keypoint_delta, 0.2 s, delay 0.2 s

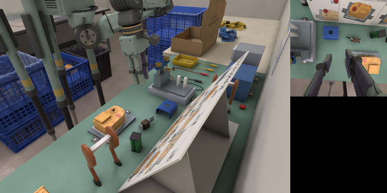R -20 305 542, 15 98 -9, -52 0 -86, 34. Base. Camera 461, -2 58 81, 100 3 0

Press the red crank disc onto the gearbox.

R500500500 B514526480
